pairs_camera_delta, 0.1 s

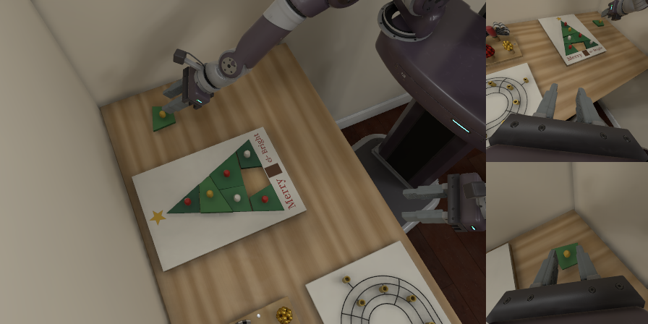R -188 -156 978, -78 29 56, -4 -91 42, 37. L 331 85 754, -73 13 67, 22 -89 41, 37. Camera 892, 0 -42 -91

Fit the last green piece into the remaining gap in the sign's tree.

R: position x=-11 y=+7 z=+10 rotation rx=+0.2 ry=+0.5 rz=-0.2 | L: position x=+0 y=+0 z=+0
